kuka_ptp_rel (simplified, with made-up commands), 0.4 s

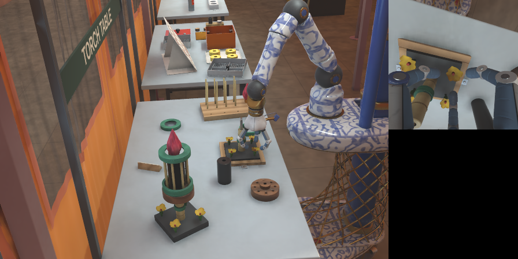R joints -16 26 15 123 -13 32 -34, 394 178 71, 1 -1 -100, 27 96 0, 54, tips 0 -35 136, 30 17 136, -30 17 136. Torso joints 529. Base. Camera 618 1648 985, 1 -87 -49, -100 2 -6

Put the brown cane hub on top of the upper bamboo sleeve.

PTP_REL {A1 0.34, A2 -1.05, A3 0.46, A4 -0.26, A5 0.57, A6 1.31, A7 -0.44}
GRIP(54.0)
